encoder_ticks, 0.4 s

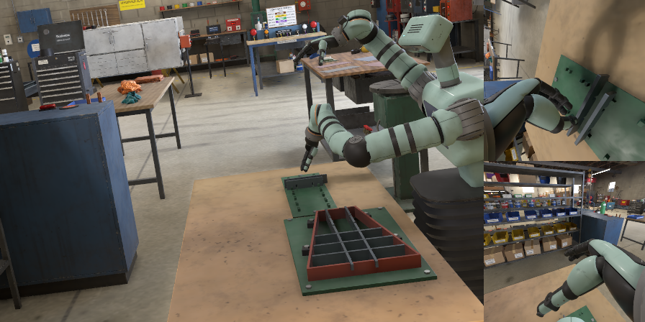R joints 146 62 -82 110 -134 102 -75, 503 -44 431, 54 51 -67, 75 -66 10, 81, tips 13 -10 103, 18 89 104, 3 90 105. L joints 88 18 -56 84 85 -96 8, 547 -94 66, 42 29 -86, -7 95 29, 13, tips 13 -27 105, 18 -52 106, 3 -52 106. Torso joints 179. Base. Camera 587 1933 646, 8 -96 -25, -99 -5 -13
3709,2748,1116,3295,525,3211,1198,81,13,-10,103,18,89,104,3,90,105,3049,2253,1415,3003,3014,960,2145,13,13,-27,105,18,-52,106,3,-52,106,179,0,0,2048

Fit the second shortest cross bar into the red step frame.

3710,2748,1116,3295,525,3211,1198,81,13,-10,103,18,89,104,3,90,105,3018,2248,1402,2998,2975,992,2125,13,13,-27,104,18,-52,106,4,-52,105,179,0,0,2048
